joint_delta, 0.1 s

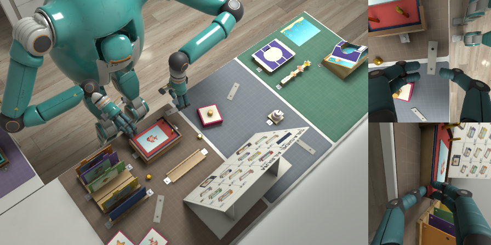R joints 20 46 -63 140 -31 -77 69, 359 -123 840, 87 15 -48, 46 12 88, 11, tips 0 -15 146, 12 13 146, -12 12 146. L joints 81 52 -77 123 -106 81 -102, 370 102 865, 7 -3 -100, -98 17 -7, 34, tips 0 26 130, 12 -25 131, -12 -25 130. Torso joints 472. Base. Camera 916 -420 2016, -34 36 -87, 65 76 6

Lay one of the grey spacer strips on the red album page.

R473506488519469497500501t500500500i500502500m500502500 L492475487451526506470499t500499500i500500500m500500500
